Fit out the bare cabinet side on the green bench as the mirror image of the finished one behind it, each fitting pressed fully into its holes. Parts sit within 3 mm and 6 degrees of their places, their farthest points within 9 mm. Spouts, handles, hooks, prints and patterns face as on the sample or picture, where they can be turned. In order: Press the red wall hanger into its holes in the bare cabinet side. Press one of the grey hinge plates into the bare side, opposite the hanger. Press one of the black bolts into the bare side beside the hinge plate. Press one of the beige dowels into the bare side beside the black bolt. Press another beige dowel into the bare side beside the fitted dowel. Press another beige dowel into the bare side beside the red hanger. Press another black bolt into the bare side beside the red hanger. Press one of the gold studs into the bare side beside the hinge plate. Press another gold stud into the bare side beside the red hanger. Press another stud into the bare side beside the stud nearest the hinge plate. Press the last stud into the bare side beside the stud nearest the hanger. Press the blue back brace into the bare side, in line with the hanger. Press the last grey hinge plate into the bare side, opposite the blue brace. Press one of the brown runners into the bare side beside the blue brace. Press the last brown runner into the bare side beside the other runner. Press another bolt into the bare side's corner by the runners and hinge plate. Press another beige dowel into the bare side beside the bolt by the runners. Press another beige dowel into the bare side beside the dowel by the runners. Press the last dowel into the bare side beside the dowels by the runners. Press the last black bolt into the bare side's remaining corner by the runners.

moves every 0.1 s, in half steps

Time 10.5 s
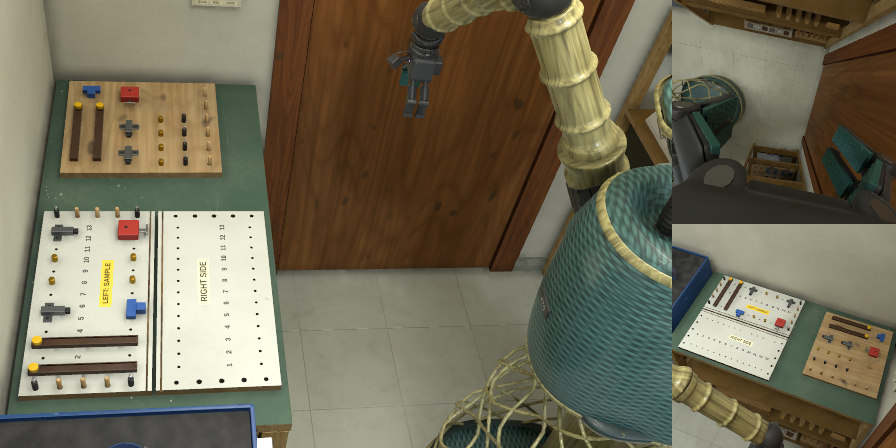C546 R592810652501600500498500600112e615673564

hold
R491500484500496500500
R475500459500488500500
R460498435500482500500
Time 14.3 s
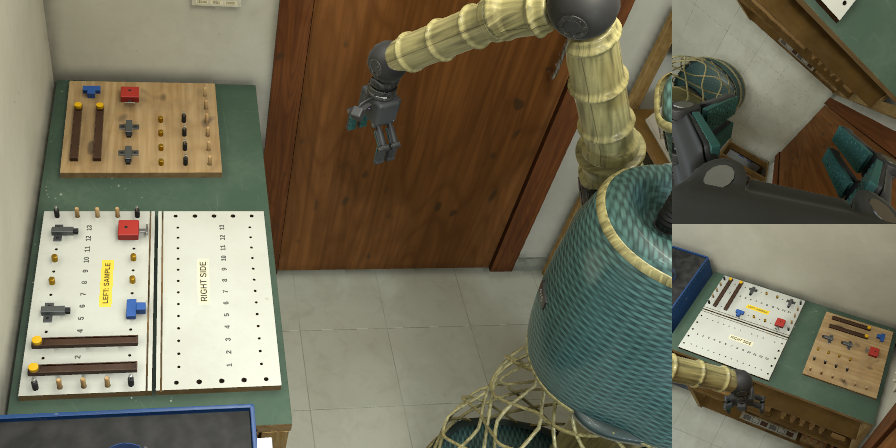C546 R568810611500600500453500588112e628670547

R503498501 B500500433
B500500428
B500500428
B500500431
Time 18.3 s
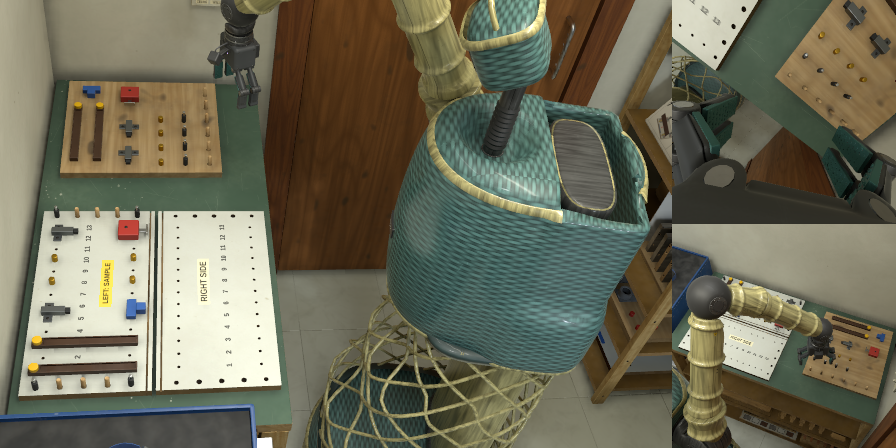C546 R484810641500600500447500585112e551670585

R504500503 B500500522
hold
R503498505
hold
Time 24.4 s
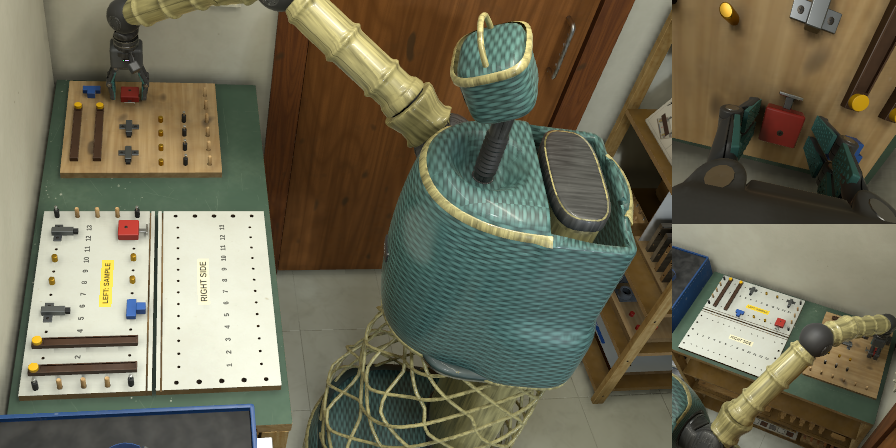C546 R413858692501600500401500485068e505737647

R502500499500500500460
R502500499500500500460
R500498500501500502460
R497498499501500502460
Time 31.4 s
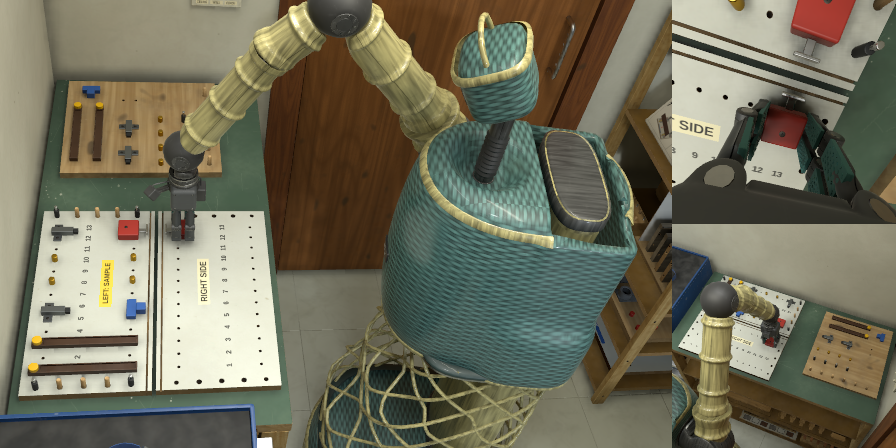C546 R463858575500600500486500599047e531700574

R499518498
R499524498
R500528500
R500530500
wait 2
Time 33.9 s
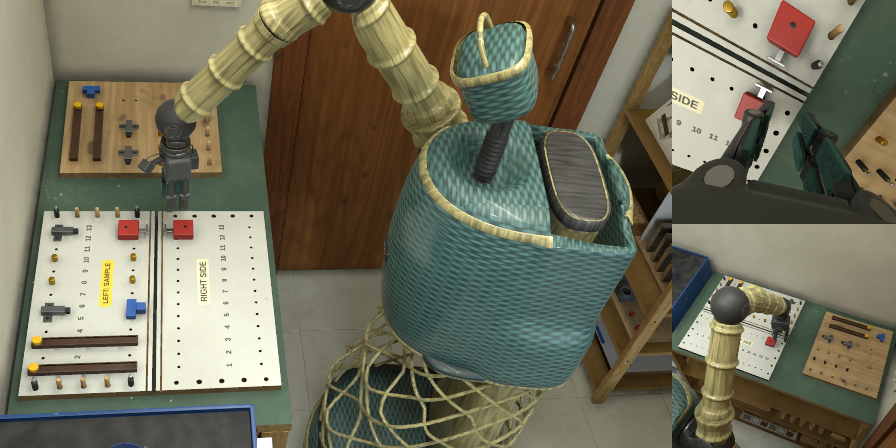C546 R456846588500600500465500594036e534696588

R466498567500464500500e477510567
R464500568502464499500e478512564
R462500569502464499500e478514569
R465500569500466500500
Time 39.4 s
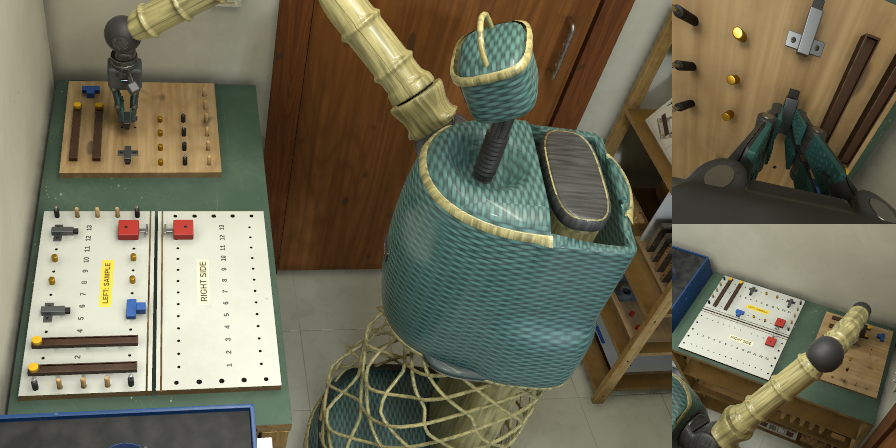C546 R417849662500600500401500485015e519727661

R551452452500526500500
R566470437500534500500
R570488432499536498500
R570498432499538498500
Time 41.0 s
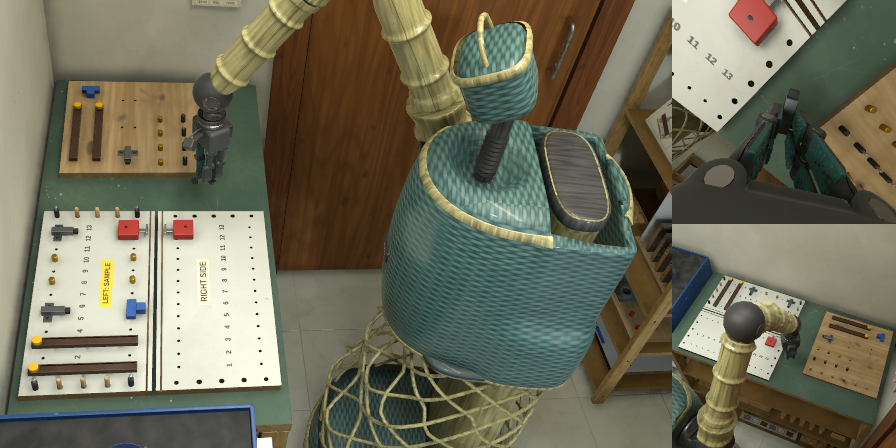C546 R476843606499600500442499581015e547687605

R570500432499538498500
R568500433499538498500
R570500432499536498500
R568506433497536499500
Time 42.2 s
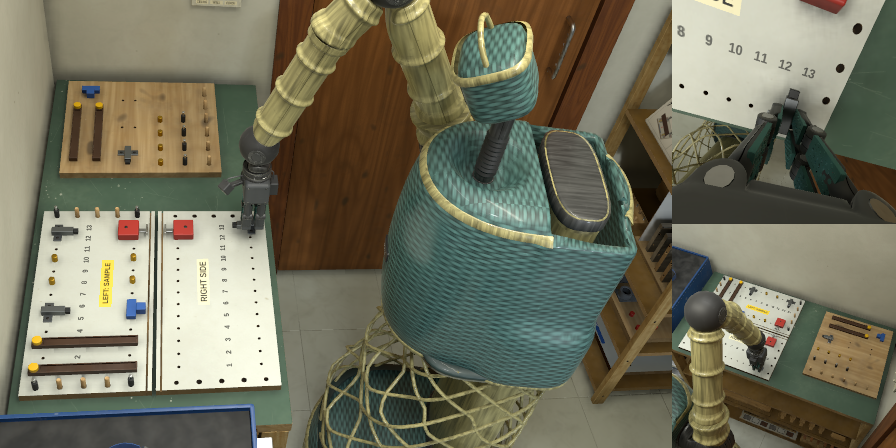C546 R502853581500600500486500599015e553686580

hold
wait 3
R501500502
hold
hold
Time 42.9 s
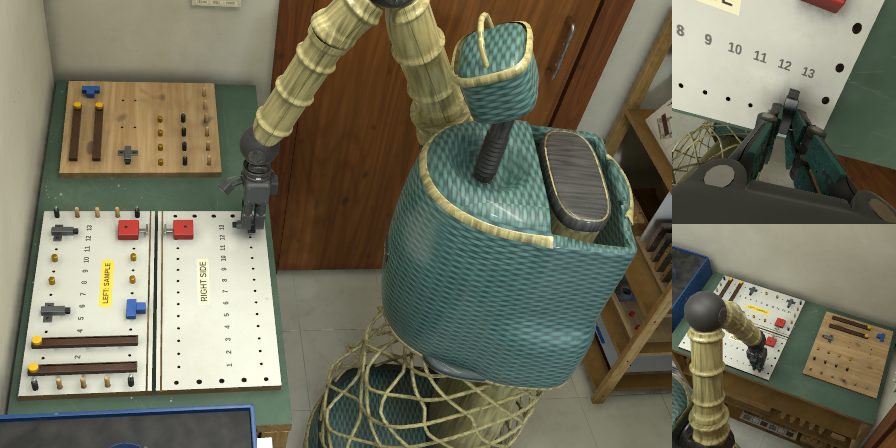C546 R502853581500600500486500599015e553686580

hold
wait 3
R499502498
R496506497500502500500
R496508497
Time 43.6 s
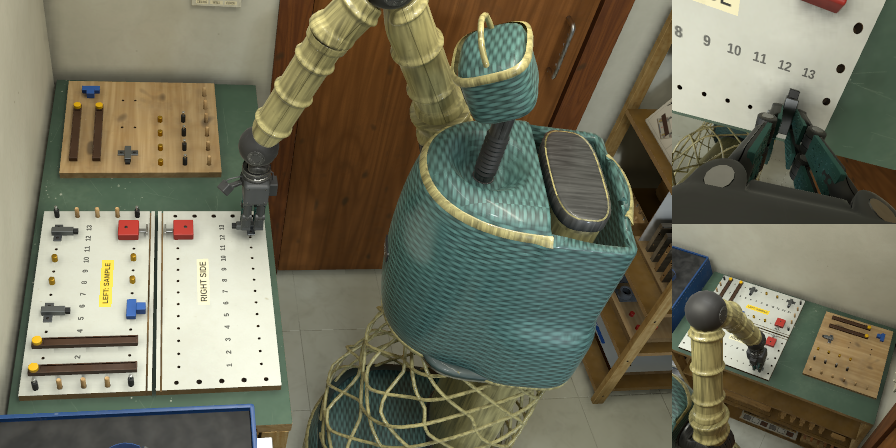C546 R502854581501600500487500599015e552686579

R499508498
R500510500
R500512500
hold
hold
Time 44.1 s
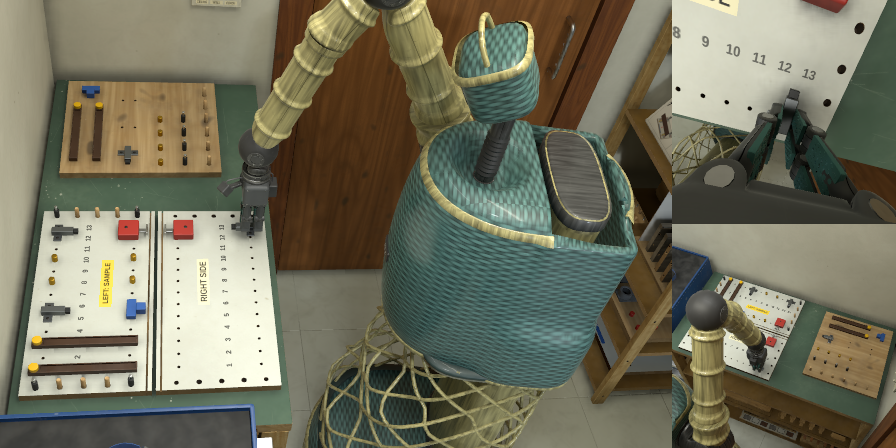C546 R502855581500600500487500599015e551687579

hold
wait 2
R500504500
R500496500
R502490499
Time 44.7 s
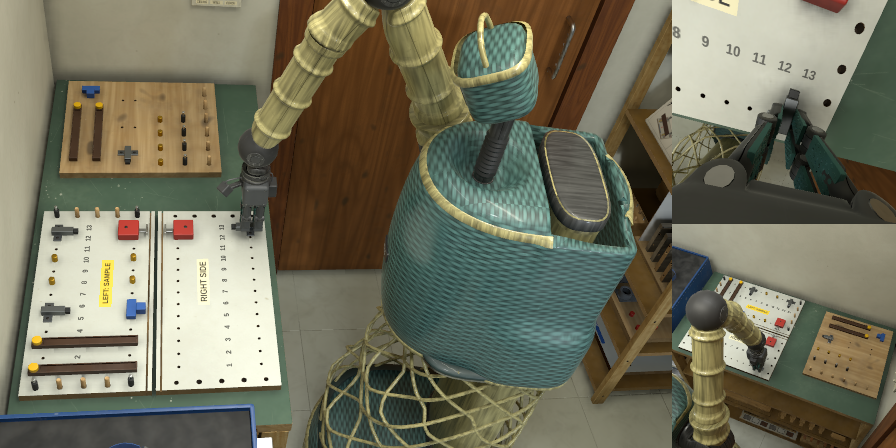C546 R502854581501600500487500599015e551687579

R502488499
R500492500
hold
R500500500
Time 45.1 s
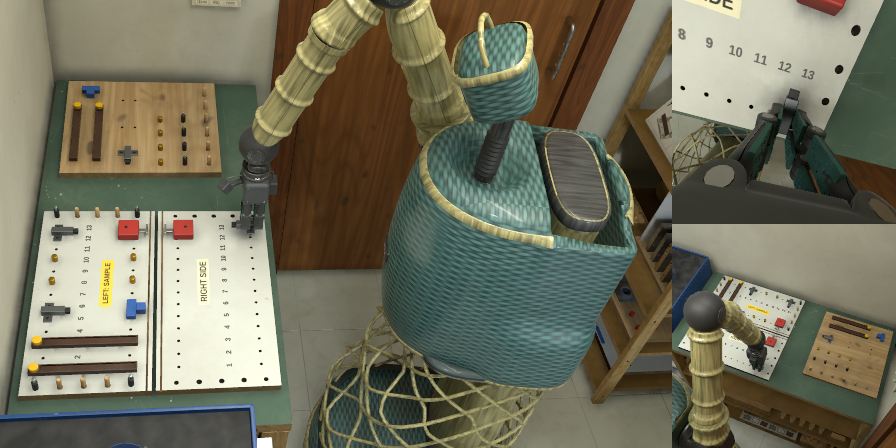C546 R502853581500600500487500599015e553686579

hold
hold
hold
hold
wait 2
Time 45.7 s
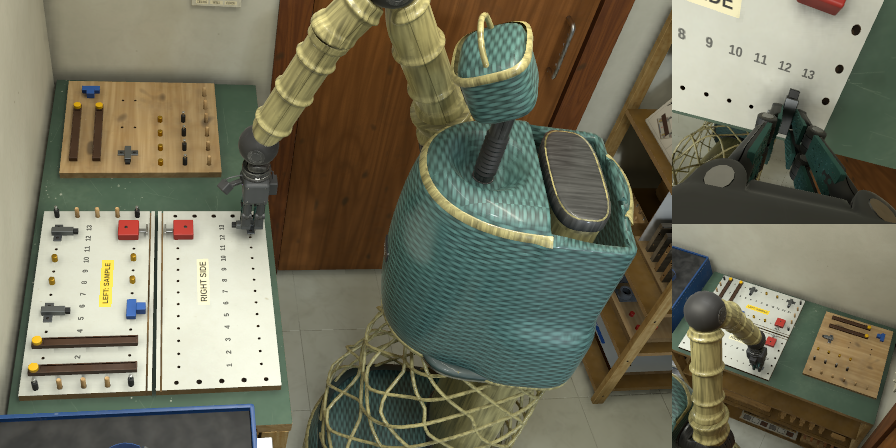C546 R502853581500600500487500599015e553686579

R500504500
R500508500
R500510500
R500508500
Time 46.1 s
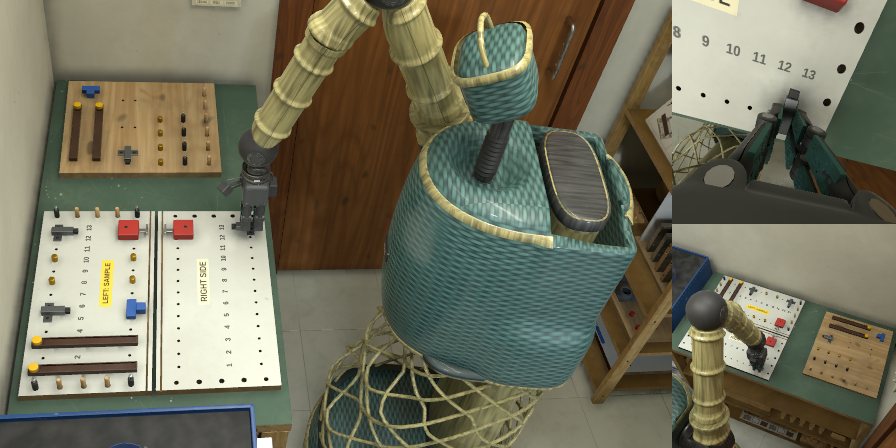C546 R502855581501600500487500599015e551687579

R500510500
R500512500
hold
hold
hold
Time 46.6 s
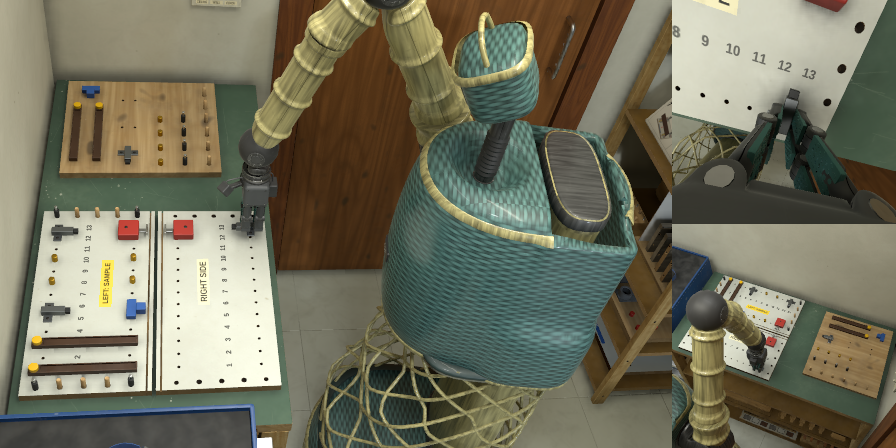C546 R502855581500600500487500599015e551687580

hold
hold
R499504498500498500500
R499498498
R500496496
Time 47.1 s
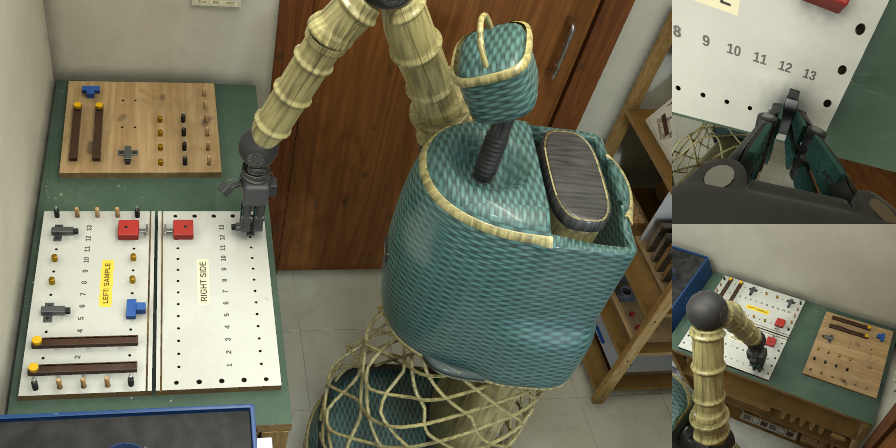C546 R502854581500600500486500599015e551687580

hold
R501502497
R499506498
R500508500
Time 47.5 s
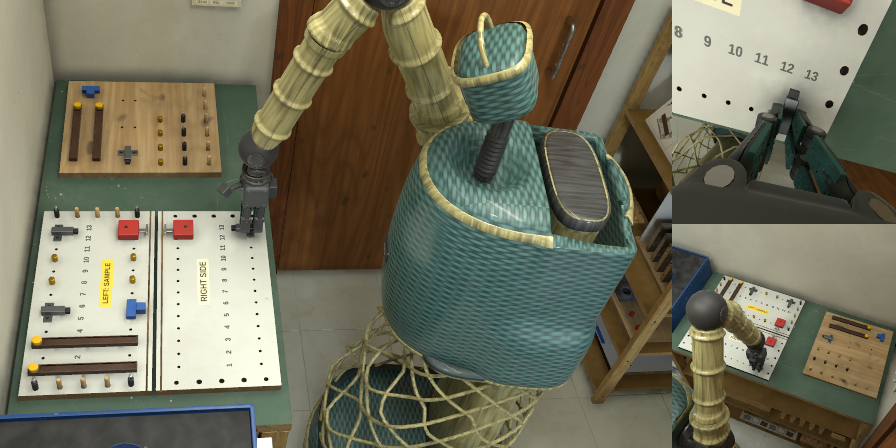C546 R502855580500600500486500599015e551687579

R500508500
R500508500
hold
hold
hold
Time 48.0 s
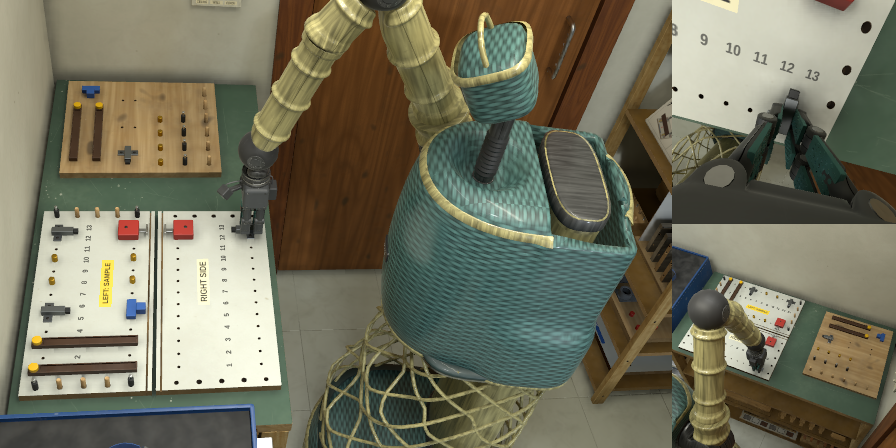C546 R502856580500600500486500599015e549688580

R500506500
R500512500
R500514500
R500520500
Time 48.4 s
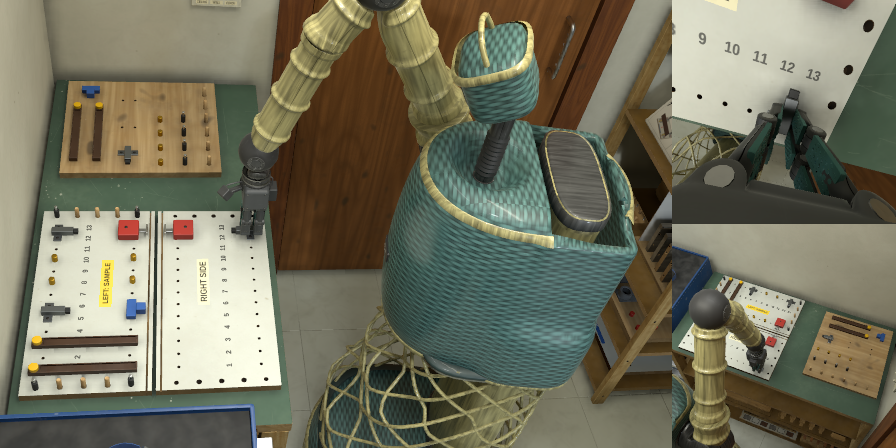C546 R502857580500600500486500599015e548688580

R500524500
R500530500
hold
R500528500
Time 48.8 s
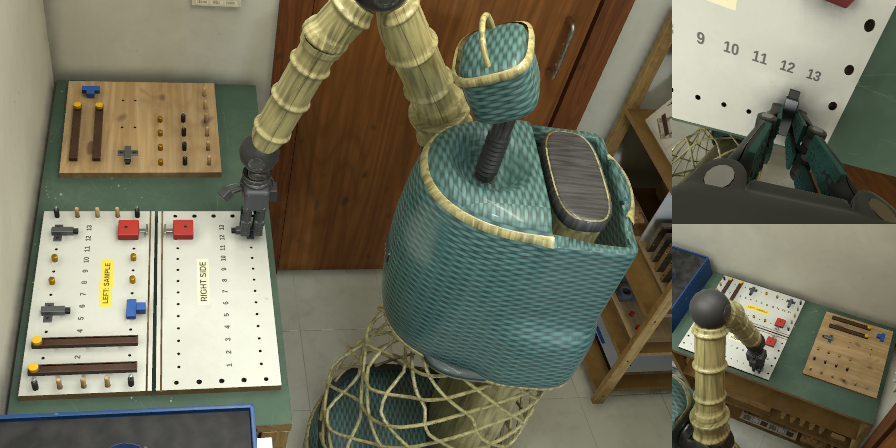C546 R502858580499600500486500599015e548688580

hold
hold
R500512500
R500500500e502500487
R500498500e504500486
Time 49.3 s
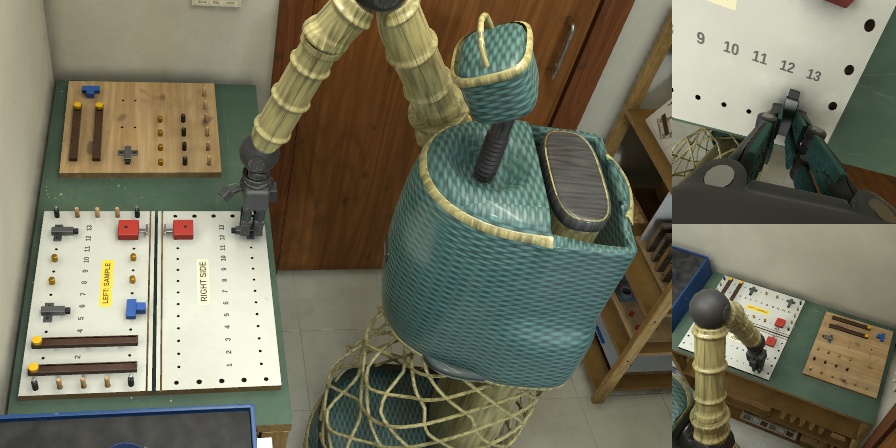C546 R502858580499600500486500599015e548688579

R500496500e500500496
Re502498499
hold
hold
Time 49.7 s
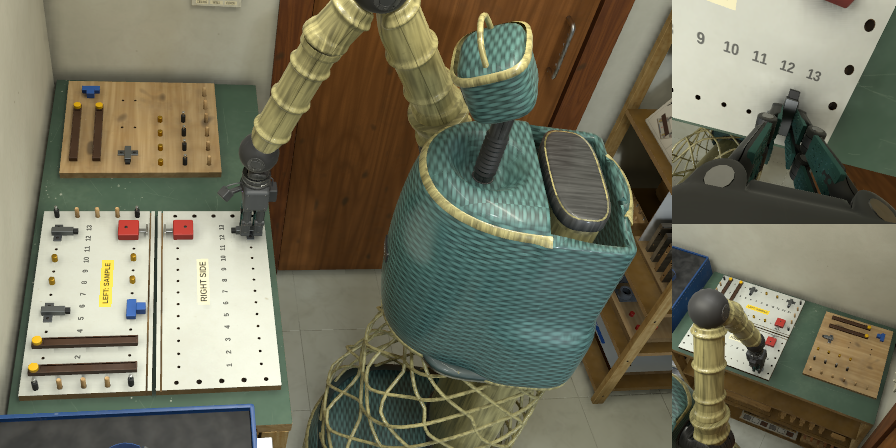C546 R502858580499600500486500599015e548688579

R500496500502500499514
hold
hold
hold
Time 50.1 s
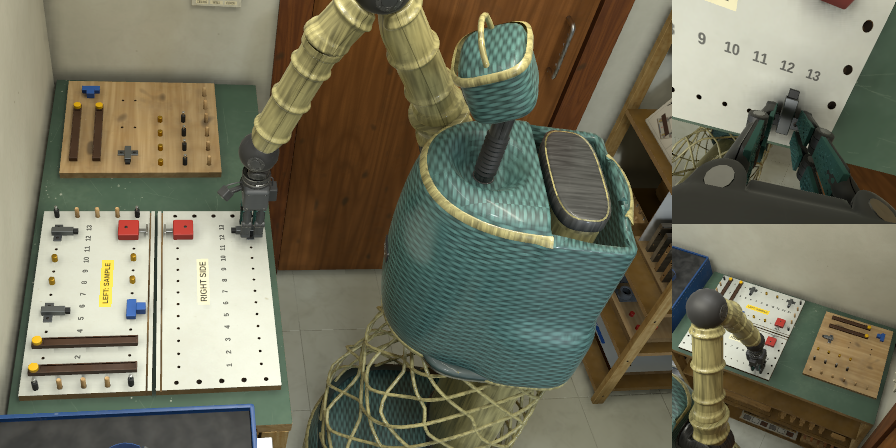C546 R502857580500600500486499599029e549688578

R500486500
R498456501
R489442522
R471452552
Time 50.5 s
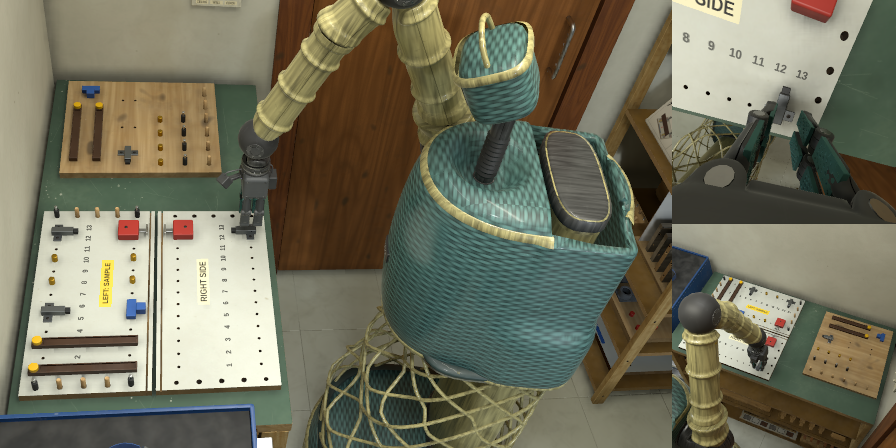C546 R500848584500600501486499599029e556685578

R454472578
R446490589
R446498589
R448498588
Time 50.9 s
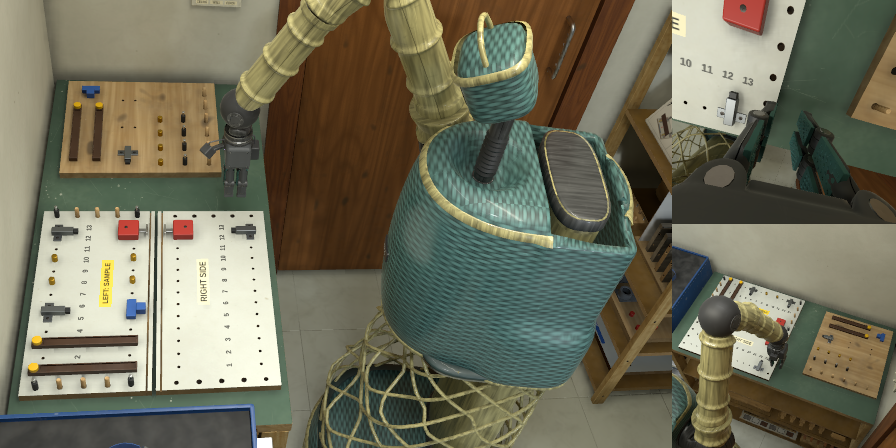C546 R489846603500600500486500599029e552685591

R447500591
R447500591
R447500591501498502500
R446498589
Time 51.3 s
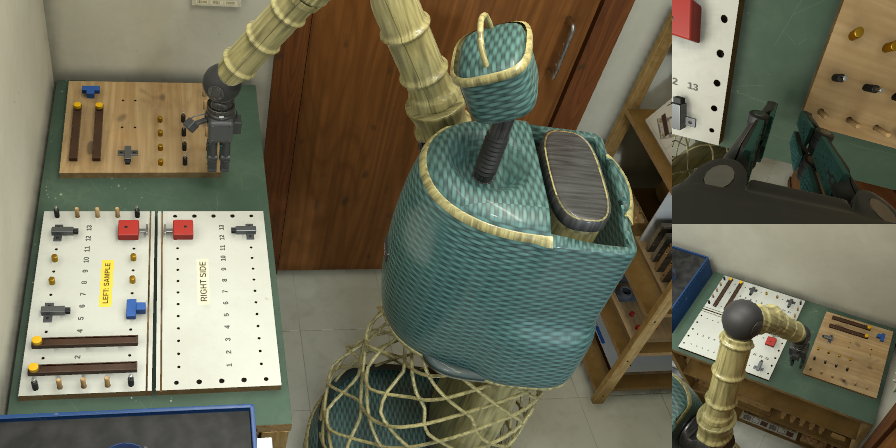C546 R477846623500600500485500599029e545688605

R446500589
R446500589
R446500589
R448498588
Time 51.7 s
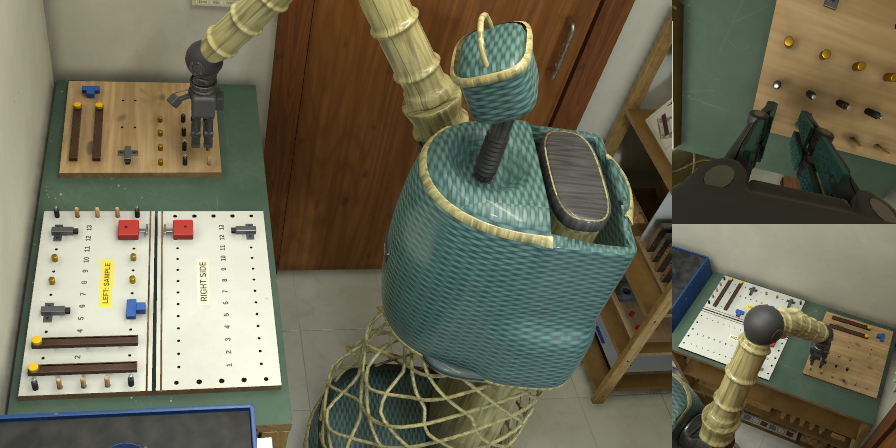C546 R465846643500600500485500599029e538693618

R448500588e470528546
R446500589e470530546
R447500586e471532548
R451500581e475532546
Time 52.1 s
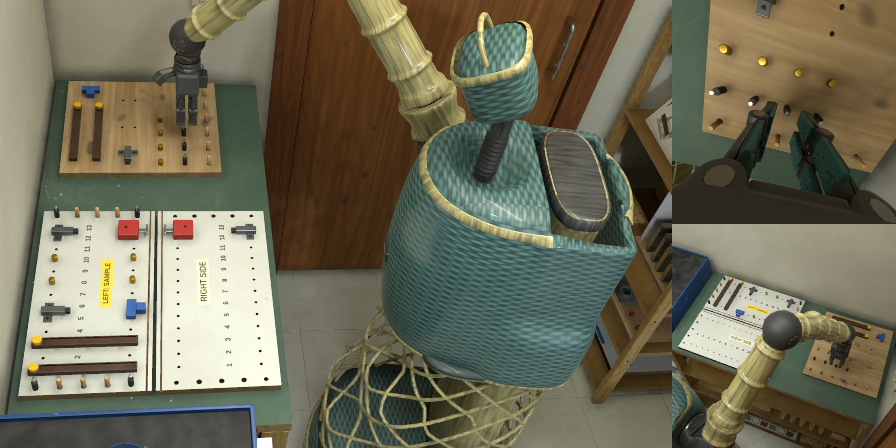C546 R454846662500600500485500599029e532700629

R458500573e477530542
R464502559e481526536
R475508538e483520523
R491516516e488516511
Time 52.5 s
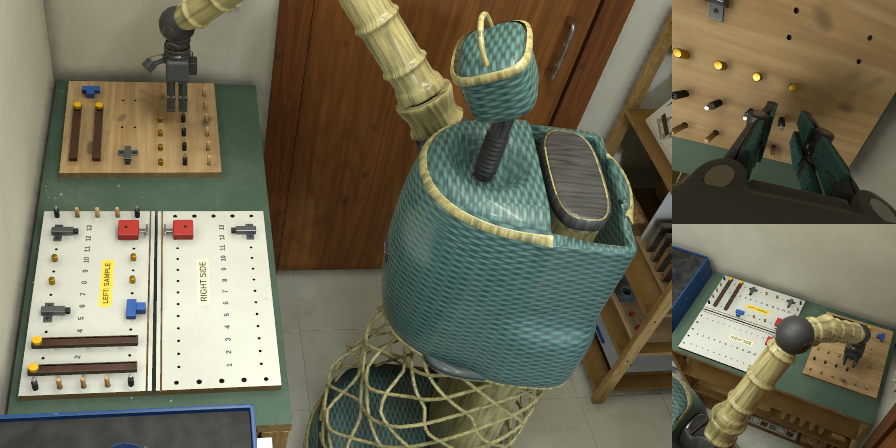C546 R447847673500600500485500599029e527706637

R497514504e493508504
Re497502499
hold
hold
hold
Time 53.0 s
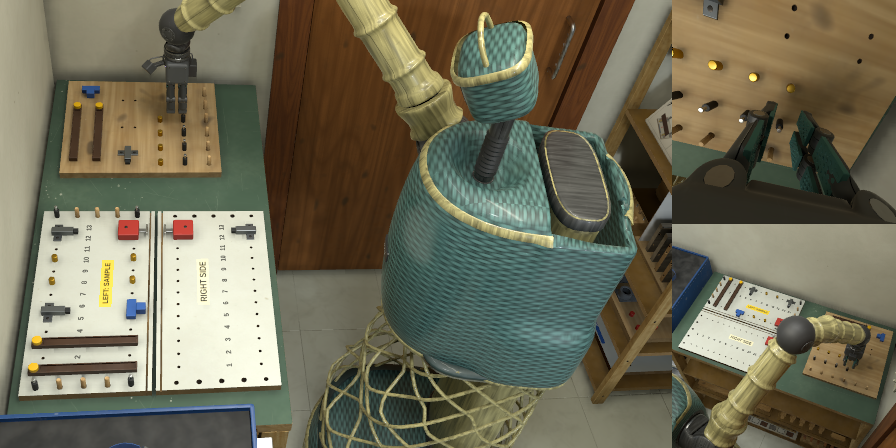C546 R447849674500600500485500599029e526707638

R502500499500498500500
hold
R499498498
R499498498
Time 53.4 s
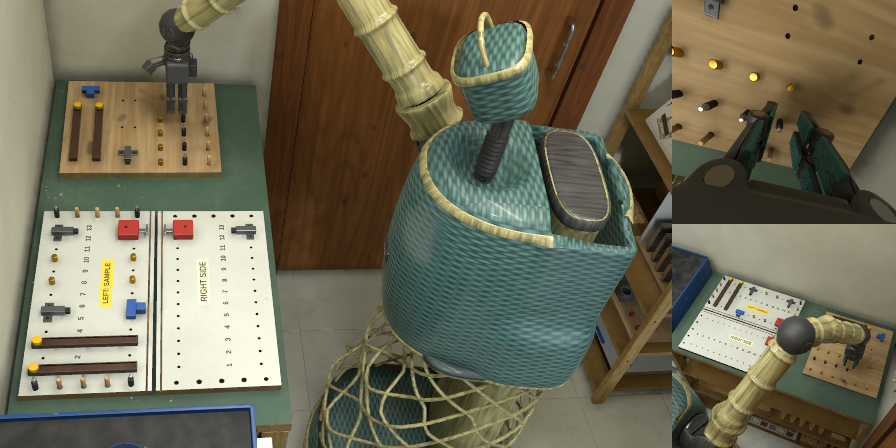C546 R447849674500600500484500599029e527707638

hold
hold
R504522498
R507542496
R505542497
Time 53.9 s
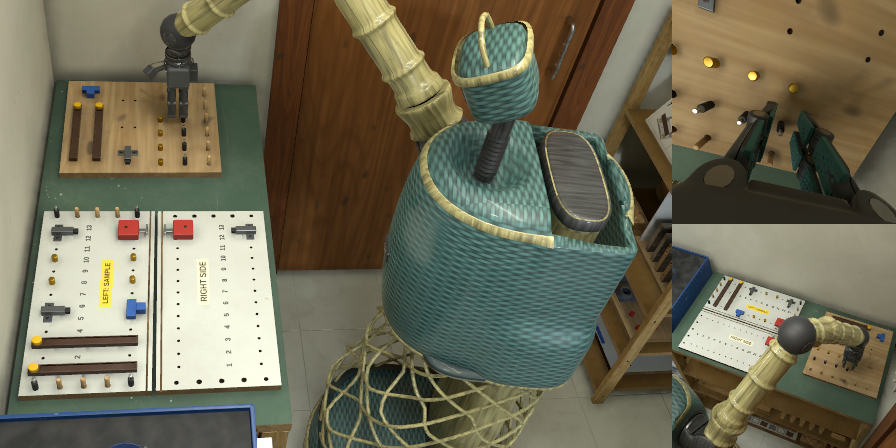C546 R448853673500600500485500599029e525709639

R502528499
R502514499
R501506497
hold
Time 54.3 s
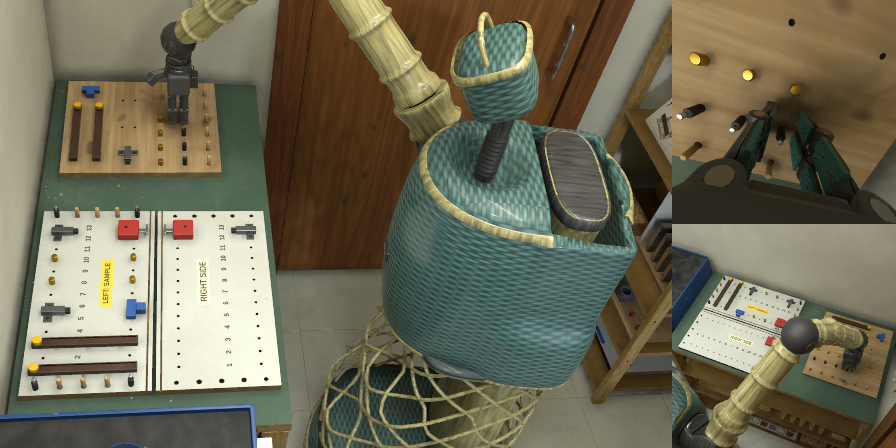C546 R448857673500600500485500599029e523711640

R500500500
R500498500500500500471
hold
hold
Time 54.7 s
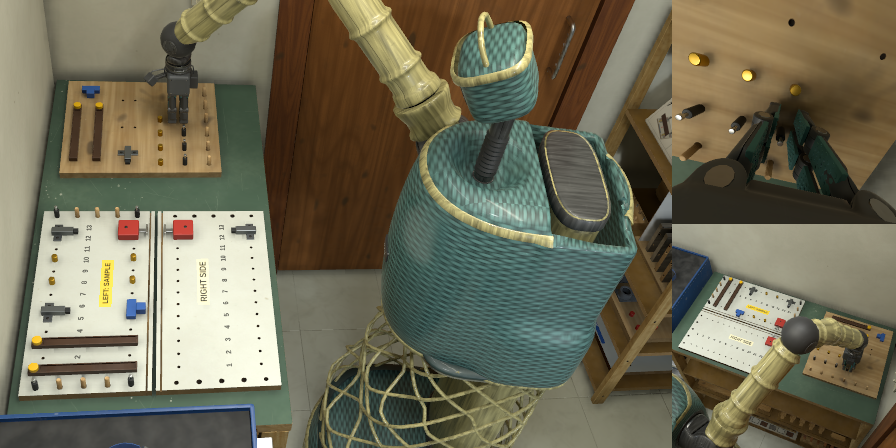C546 R448857673500600500485500599011e523711640

hold
hold
hold
R502488499
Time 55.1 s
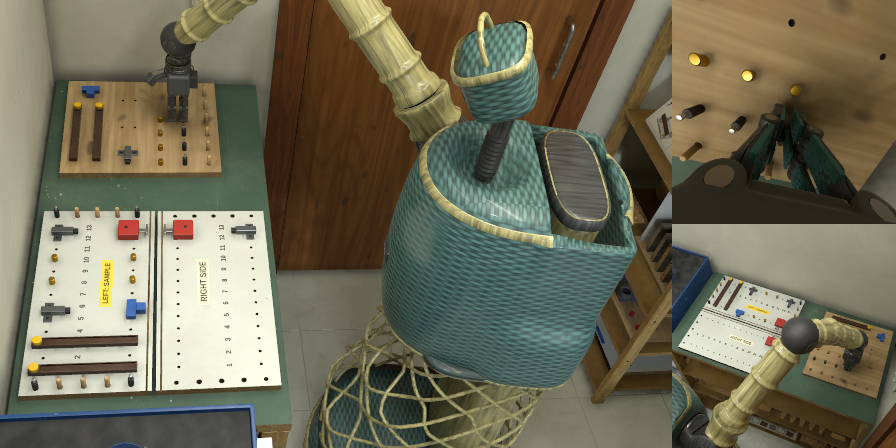C546 R448857673500600500485500599010e523711640

R502472499
R502454499
R505444493
R520444466
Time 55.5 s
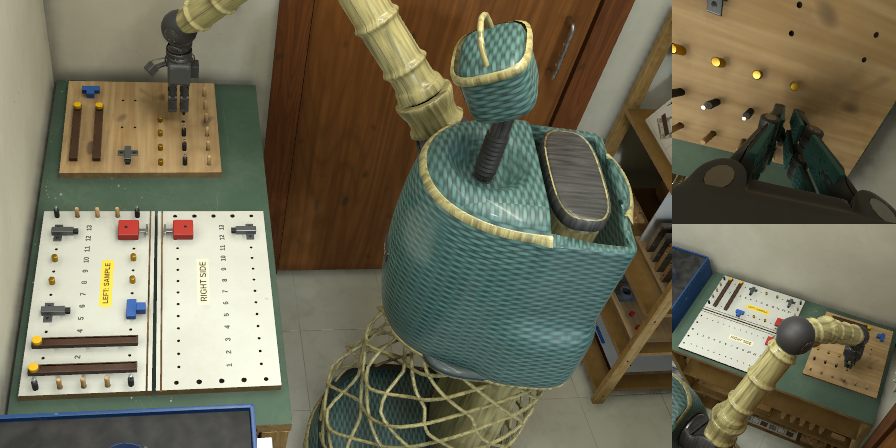C546 R448847672499600500485500599010e527706638

R539452438
R551470418
R556490410500502500500
R558500409
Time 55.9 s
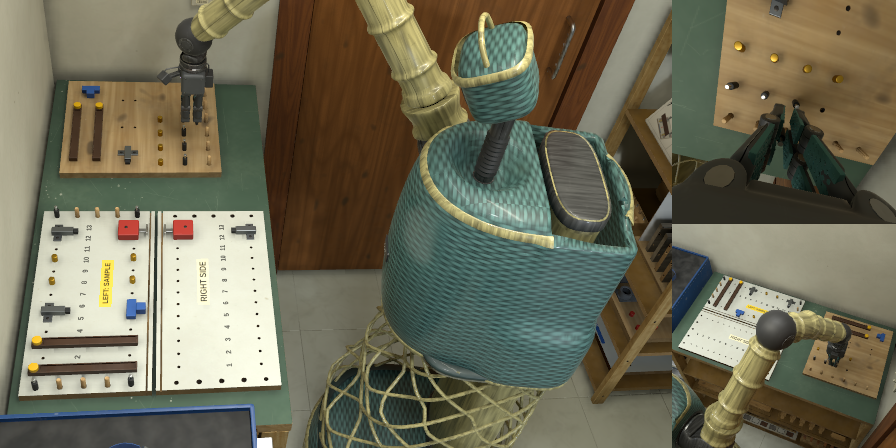C546 R460842654499600501485499599010e536696627

R558502409
R558500407499500498500e528472439
R557500405e529474436
R558500407e532476442
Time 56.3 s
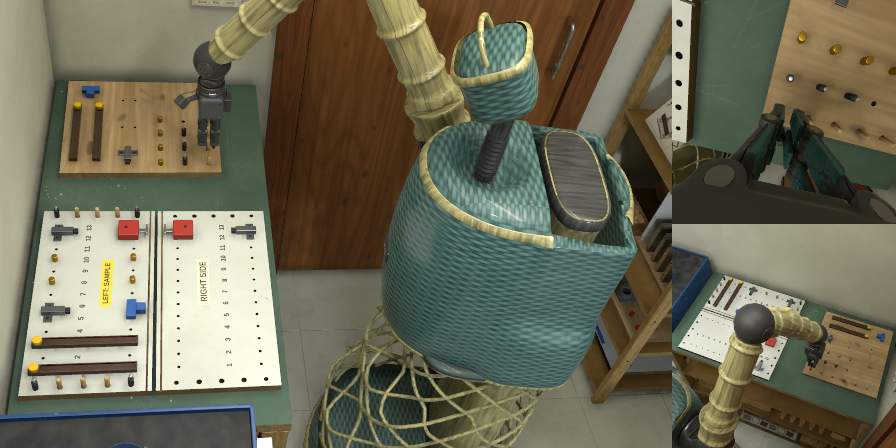C546 R472842634499600501485499599010e543690613

R558500409
R557500408
R557500408499502498500
R557500408
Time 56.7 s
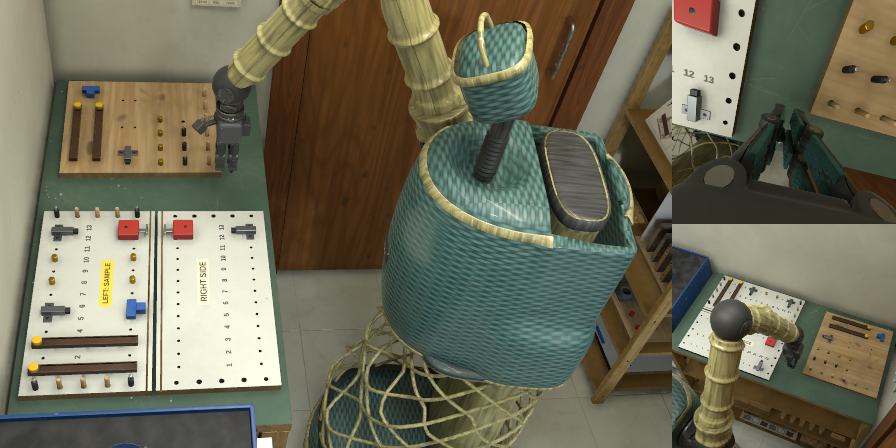C546 R485842614499600501486499599010e550685600

R557502408
R554508411497500499500
R550518420
R535534442
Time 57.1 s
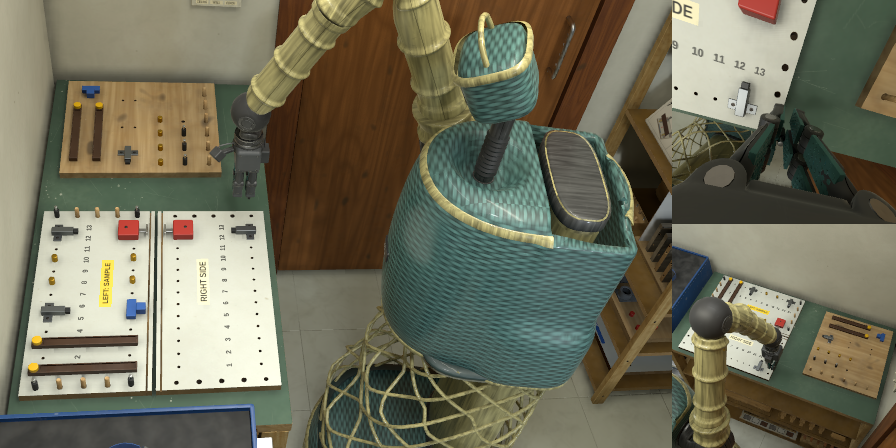C546 R497845596500600501486499599010e557683588

R518544467
R505540488
R501528497
R502514499
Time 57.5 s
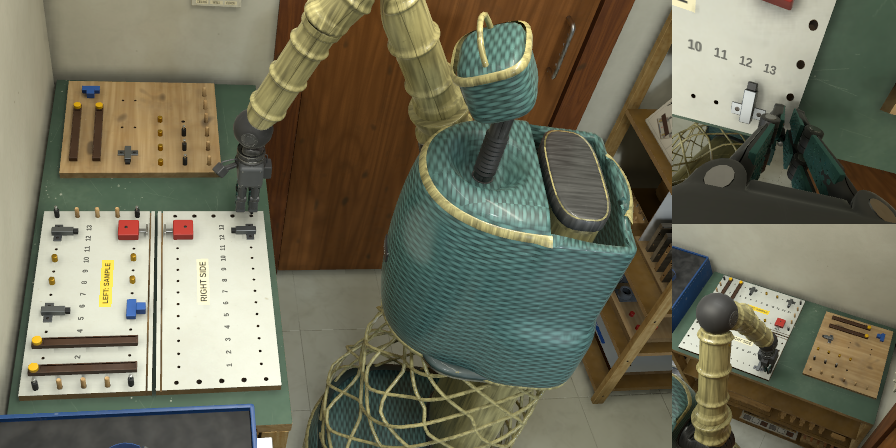C546 R498853593500600500486500599010e550686587

hold
hold
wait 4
R498502501
R498506501
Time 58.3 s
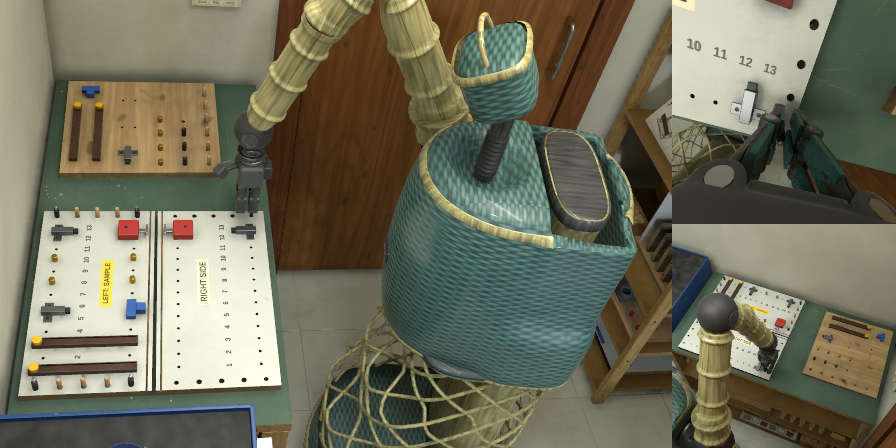C546 R498853593500600500486500599010e550686588

R498508501
R500510500
R500510500
R500510500
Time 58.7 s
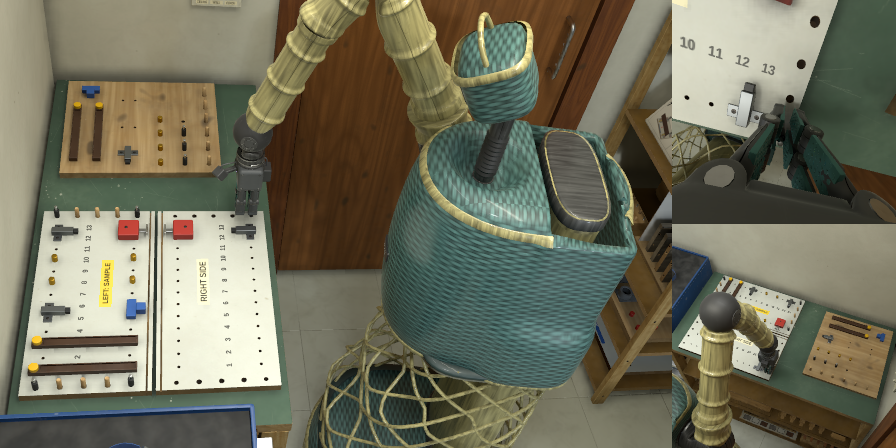C546 R498855593500600500486500599010e547687588

hold
R500502500
hold
hold
R500506500
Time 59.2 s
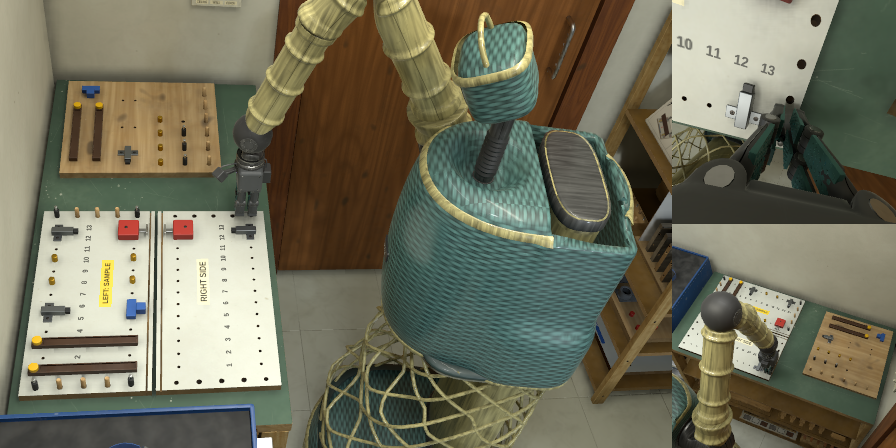C546 R498856593500600500486500599010e546688588

R500512500
R500516500
R500522500
R498526501
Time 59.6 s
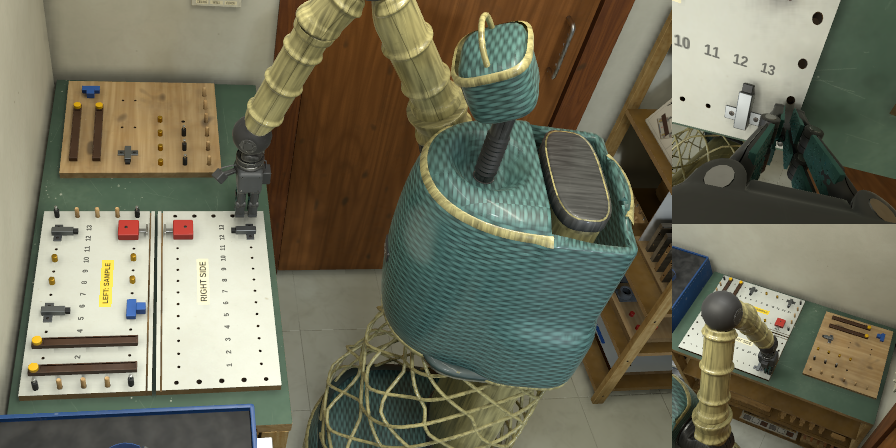C546 R498857593500600500486500599010e545689588

R498530501
hold
hold
hold
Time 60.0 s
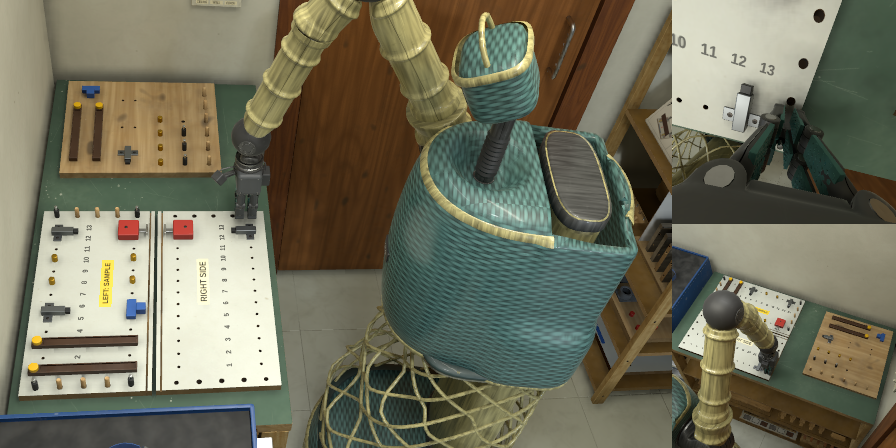C546 R498858593501600500486500599010e544689588

R500510500
R500500500
R500498500
R500496500
